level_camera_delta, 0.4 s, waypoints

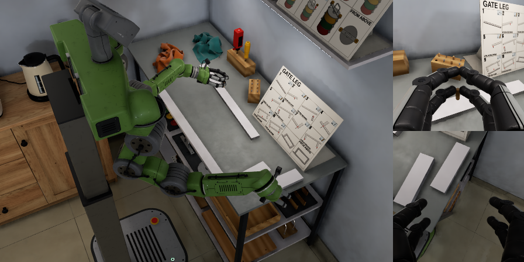R 284 1310 888, 28 87 41, 83 0 -56, 100, tips 18 -58 146, 18 58 147, -18 58 147, -18 -58 147. L 133 1316 1586, 94 34 4, 7 -9 -99, 0, tips 19 7 146, 18 -6 146, -18 -11 146, -18 9 147. Base. Camera 1463, -1 73 68, 100 1 0

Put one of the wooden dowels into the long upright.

R500500499500500500501t500500501i500500500m500500500r500499500 L529514369468524538501t500496498i500506498m500508497r500491497 B500500500
